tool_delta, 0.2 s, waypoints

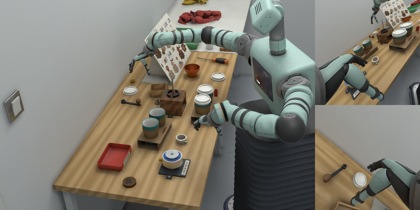R -161 1034 1960, -3 99 -13, -95 1 30, 81, tips 13 -11 103, 18 89 104, 3 89 105. L 144 1020 1392, 18 94 29, 84 0 -54, 81, tips 12 11 103, 18 -89 104, 3 -90 105. Base. Camera 1182, -3 54 84, 100 6 0

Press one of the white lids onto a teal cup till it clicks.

R484536531498499503500i500500500m500500500 L500500500t500500500i500499500m500499500 B500500500
